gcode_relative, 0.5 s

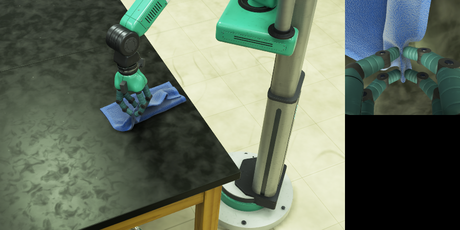R 288 571 985, -11 1 -99, -99 0 11, 2, tips 18 -10 145, 18 8 144, -18 9 145, -18 -9 145. Camera -224 1581 2038, 26 -67 -69, -93 -36 0

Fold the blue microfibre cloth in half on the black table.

G91 G1 X47.8 Y-8.0 Z0.5 A0.0 B6.6 C-16.8 S0.0
M100 (thumb) 0.5 1.5 -0.6
M100 (middle) 0.0 -0.9 -0.6
